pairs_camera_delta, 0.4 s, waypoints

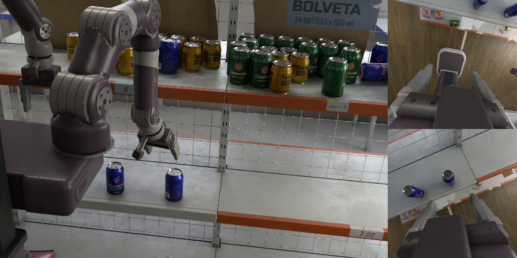R -98 72 1438, 16 52 84, 94 17 -29, 84. L -420 -59 1281, -4 91 41, 99 9 -9, 94. Camera 1472, 4 -91 -42

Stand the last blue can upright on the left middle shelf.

R: position x=-7 y=-137 z=-65 rotation rx=+0.1 ry=-1.2 rz=-0.6 | L: position x=+0 y=+0 z=+0 rotation rx=+0.1 ry=+0.0 rz=-0.1
